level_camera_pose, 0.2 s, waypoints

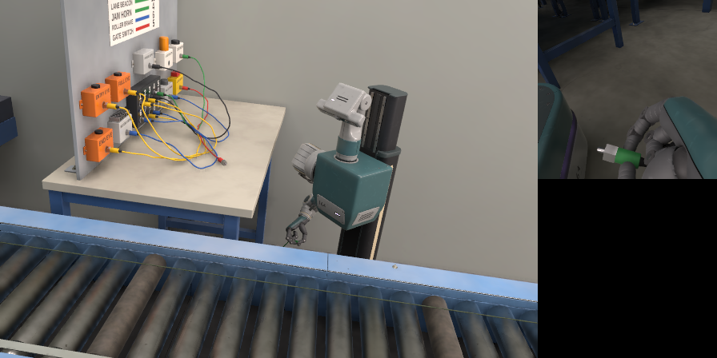R 233 1181 1804, 17 72 -68, -97 0 -24, 2, tips 16 35 105, 20 58 109, 6 45 62, -10 43 56, -22 41 51. Base. Camera 1486, 4 43 90, 100 -9 0
R558795701517572432403500476002t500500500i500500500m500500500r500500500l500500500 B500500500

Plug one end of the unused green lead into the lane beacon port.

R558790701517572432403500476000t503514494i501485491
